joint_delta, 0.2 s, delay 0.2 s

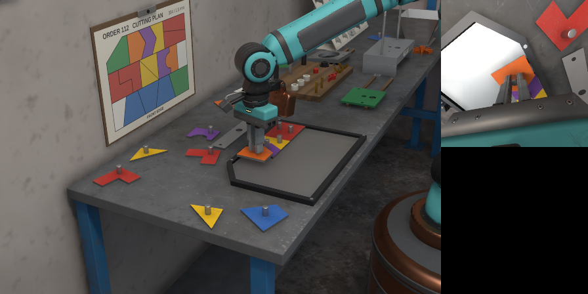R joints -35 6 107 0 66 152, 581 363 824, 0 0 -100, 89 -46 0, 13. Base. Camera 187 1612 1465, 33 -84 -44, -94 -35 -4

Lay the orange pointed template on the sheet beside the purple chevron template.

R502505510500485498487 B500500500
